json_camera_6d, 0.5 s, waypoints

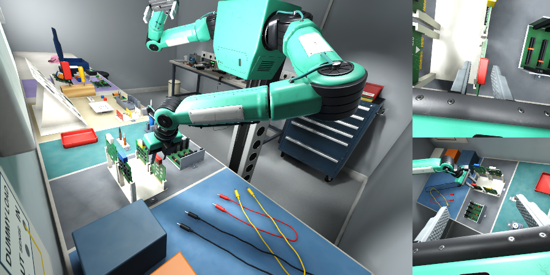R -192 -488 745, -14 93 -35, -96 -4 29, 110. L -168 71 634, -35 66 67, 73 -25 63, 34. Camera 505, 13 -86 -49
{"right": {"position": [-0.192, -0.488, 0.745], "rotation": [-0.250, -0.375, -0.892, -0.957, -0.041, 0.286], "gripper": 0.110}, "left": {"position": [-0.168, 0.071, 0.634], "rotation": [-0.581, -0.712, 0.393, 0.734, -0.251, 0.631], "gripper": 0.034}}

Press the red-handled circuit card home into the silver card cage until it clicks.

{"right": {"position": [-0.192, -0.488, 0.745], "rotation": [-0.250, -0.376, -0.892, -0.957, -0.042, 0.286], "gripper": 0.110}, "left": {"position": [-0.170, 0.073, 0.638], "rotation": [-0.581, -0.713, 0.393, 0.734, -0.249, 0.632], "gripper": 0.000}}
